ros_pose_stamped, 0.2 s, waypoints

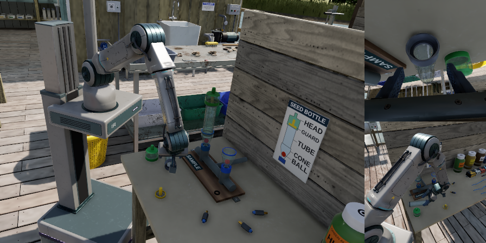R 453 -83 56, -29 59 -75, -90 -44 0, 72. Camera 760 -965 701, -26 85 -46, 94 33 8
pose: {position: {x: 0.4532, y: -0.0834, z: 0.0564}, orientation: {x: -0.793, y: 0.496, z: 0.300, w: 0.185}}
gripper: {position: 0.0722}

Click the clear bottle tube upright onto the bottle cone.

pose: {position: {x: 0.4497, y: -0.0769, z: 0.0359}, orientation: {x: -0.784, y: 0.491, z: 0.323, w: 0.200}}
